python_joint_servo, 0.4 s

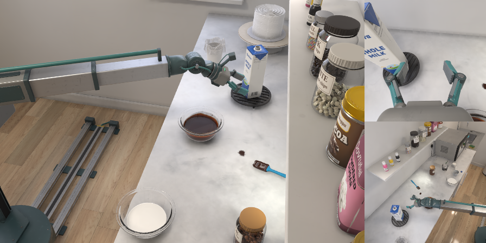R joints -24 91 205 239 -13 -31 18, 1067 421 153, 84 25 -49, 25 -97 -5, 82. Torso joints 660. Camera 1087 -804 986, -16 74 -65, 98 22 0
arm.servo_j([-0.416, 1.597, 0.205, 0.239, -0.220, -0.548, 0.309])
arm.gripper.move(0.082)
torso.move(0.660)

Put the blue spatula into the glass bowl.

arm.servo_j([-0.331, 1.606, 0.223, 0.256, -0.329, -0.796, 0.509])
arm.gripper.move(0.062)
